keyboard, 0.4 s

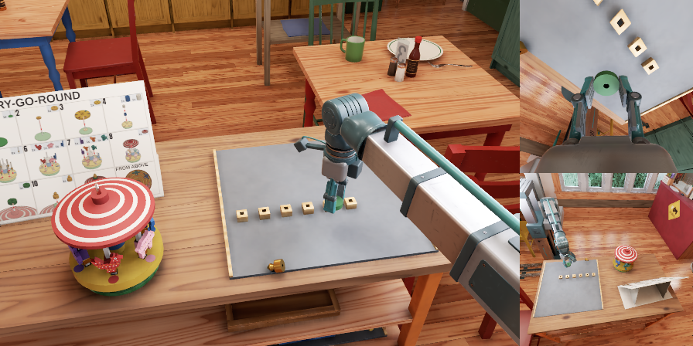R 162 696 759, 0 100 0, 52 0 85, 38. Base. Camera 1649, -1 63 78, 100 1 0

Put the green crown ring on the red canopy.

> a89 r33 s19 x9
